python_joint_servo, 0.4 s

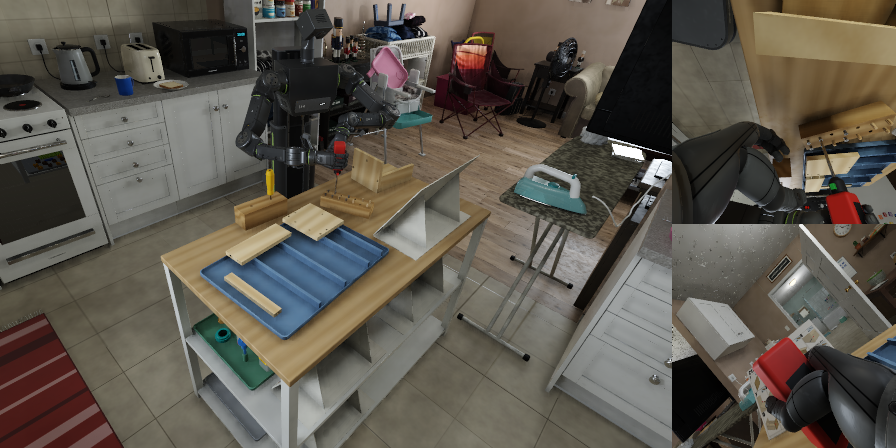R joints 35 36 -28 84 122 -31 10, 628 -136 1022, 8 100 -3, 99 -7 16, 4, tips 19 26 101, 15 48 97, 4 38 94, -11 41 97, -26 53 92. L joints 61 25 -78 114 35 -52 -117, 509 -98 955, 77 -63 0, 23 27 94, 44, tips 13 -11 105, 20 -68 105, 5 -67 105, -9 -33 55, -18 -33 50. Torso joints 691. Base. Camera 1744 -946 1646, -67 47 -57, 53 84 7
right.servo_j([0.619, 0.629, -0.489, 1.472, 2.129, -0.537, 0.171])
right.gripper.move(0.004)
right.move_thumb(0.019, 0.026, 0.101)
right.move_index(0.015, 0.048, 0.097)
right.move_middle(0.004, 0.038, 0.094)
right.move_ring(-0.011, 0.041, 0.097)
right.move_little(-0.026, 0.053, 0.092)
left.servo_j([1.066, 0.439, -1.353, 1.986, 0.606, -0.910, -2.037])
left.gripper.move(0.044)
left.move_thumb(0.013, -0.011, 0.105)
left.move_index(0.020, -0.068, 0.105)
left.move_middle(0.005, -0.067, 0.105)
left.move_ring(-0.009, -0.033, 0.055)
left.move_little(-0.018, -0.033, 0.050)
torso.move(0.691)
base.move(0.000, 0.000, 0.000)

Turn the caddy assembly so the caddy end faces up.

right.servo_j([0.615, 0.632, -0.483, 1.476, 2.133, -0.538, 0.172])
right.gripper.move(0.000)
right.move_thumb(0.017, 0.054, 0.090)
right.move_index(0.017, 0.034, 0.091)
right.move_middle(0.007, 0.030, 0.088)
right.move_ring(-0.009, 0.032, 0.093)
right.move_little(-0.022, 0.048, 0.091)
left.servo_j([1.066, 0.440, -1.353, 1.988, 0.606, -0.912, -2.036])
